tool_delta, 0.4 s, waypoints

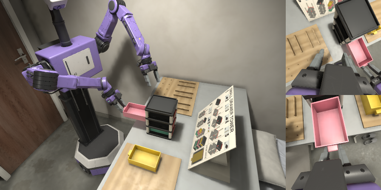R -172 716 781, 52 83 -21, -37 0 -93, 31. L 28 583 868, 27 88 -40, -83 0 -56, 60. Base. Camera 821, -4 62 79, 100 7 0

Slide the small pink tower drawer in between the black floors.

R583501557500501500469 L500500500 B500500500
